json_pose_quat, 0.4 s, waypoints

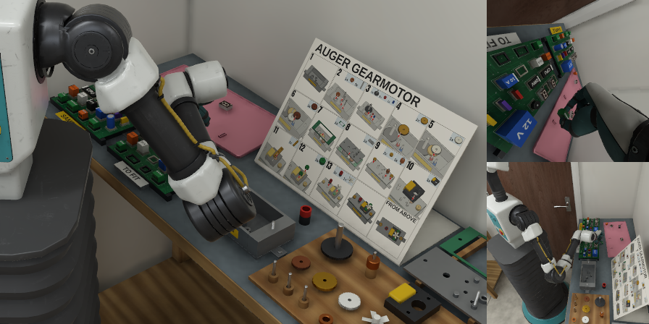R 424 -344 91, 37 -38 -84, 71 70 0, 4, tips 16 33 124, 16 60 125, 6 44 70, -10 40 62, -22 40 56. Base. Camera -1062 -324 1039, 81 -7 -58, -4 -100 6
{"arm": {"position": [0.424, -0.344, 0.091], "rotation": [0.257, 0.371, 0.886, -0.108], "gripper": 0.004, "thumb": [0.016, 0.033, 0.124], "index": [0.016, 0.060, 0.125], "middle": [0.006, 0.044, 0.070], "ring": [-0.010, 0.040, 0.062], "little": [-0.022, 0.040, 0.056]}, "base": [0.000, 0.000, 0.000]}

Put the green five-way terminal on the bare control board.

{"arm": {"position": [0.421, -0.345, 0.092], "rotation": [0.258, 0.372, 0.885, -0.107], "gripper": 0.001, "thumb": [0.015, 0.035, 0.123], "index": [0.016, 0.058, 0.125], "little": [-0.021, 0.040, 0.056]}, "base": [-0.055, -0.042, 0.187]}
